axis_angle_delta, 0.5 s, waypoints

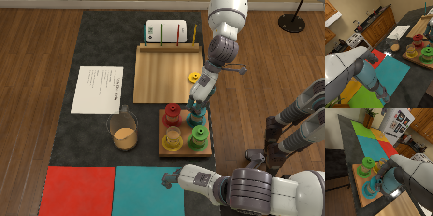R 580 251 144, -2 2 -100, 62 79 1, 14, tips 22 42 152, 30 76 154, 5 77 154. L 597 638 295, -1 -1 -100, -95 32 0, 119, tips 21 14 152, 30 -130 154, 6 -130 154. Base. Camera 660 901 1125, 6 -54 -84, -99 -12 1

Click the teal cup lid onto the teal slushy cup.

right position: 0.0 0.0 0.0; rotation: -0.99 -0.12 -0.04 0.3; gripper: 0.0; thumb: 0.1 0.9 -0.2; index: -0.1 -0.7 -0.2; middle: 0.0 -0.4 -0.1
left position: 0.1 0.1 0.1; rotation: -0.43 -0.90 -0.04 0.1
base: 0.0 0.0 0.0
